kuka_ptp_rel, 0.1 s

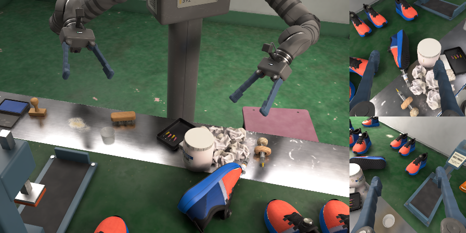R joints -38 42 62 140 -132 67 -33, 407 -510 330, 93 -1 -38, 12 -94 32, 124. L joints 59 24 -56 93 92 -65 161, 622 -72 244, 30 -76 -57, -94 -14 -30, 124. Camera 1322 -648 956, -68 32 -66, 40 92 3

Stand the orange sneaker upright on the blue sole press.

L: PTP_REL {A1 0.82, A2 -3.27, A3 -0.90, A4 -3.99, A5 -2.95, A6 0.66, A7 0.82}
